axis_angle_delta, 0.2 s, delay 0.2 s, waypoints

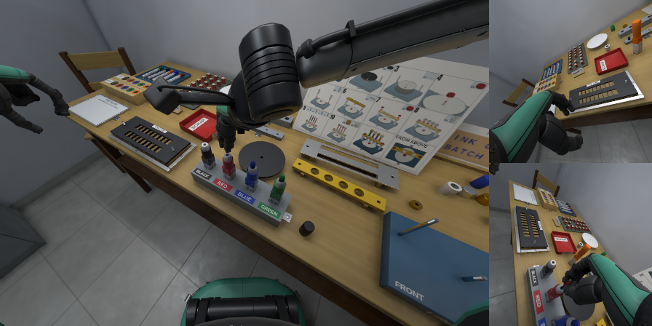R 427 26 170, 2 11 -99, 98 22 4, 0, tips 15 41 124, 25 57 127, 5 52 124, -10 43 56, -22 42 51. L 486 425 205, 0 -1 -100, -98 19 0, 47, tips 15 -15 124, 23 -77 125, 6 -78 125, -10 -40 66, -21 -39 59. Base. Camera 167 -3 428, 63 -2 -78, -3 -100 1

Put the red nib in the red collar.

right position: -0.1 0.0 -0.2; rotation: 0.26 0.78 0.57 0.1; thumb: 0.2 1.1 -0.5; index: -0.3 -1.0 -0.3; middle: 0.0 -0.3 -0.2; ring: 0.0 0.0 0.0; little: 0.0 0.0 0.0
left position: 0.0 -0.1 0.0; gripper: 4.8; thumb: 0.0 0.0 0.0; index: 0.0 0.0 0.0; middle: 0.0 0.0 0.0; ring: 0.0 0.0 -0.1; little: 0.0 0.0 0.0
base: 0.0 0.0 0.1
